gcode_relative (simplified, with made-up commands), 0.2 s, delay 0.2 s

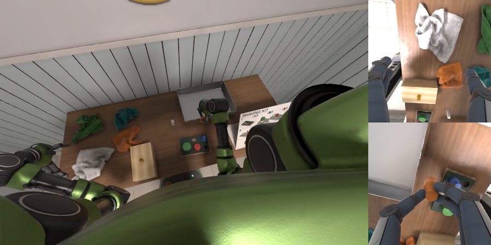R 430 -254 186, 1 0 -100, -96 -29 0, 11, tips 0 -13 145, 12 15 146, -12 15 146. L 368 488 289, 0 0 -100, 100 -8 0, 126, tips 0 75 145, 12 -74 147, -12 -74 147. Base. Camera 91 -18 935, 41 -13 -90, -31 -95 0

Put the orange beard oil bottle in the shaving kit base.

T1 G91 G1 X-21.6 Y21.1 Z-16.9 A-0.4 B0.1 C2.9 S0.0
T1 M100 (index) 0.0 -1.0 0.0
T1 M100 (middle) 0.0 -1.1 -0.3
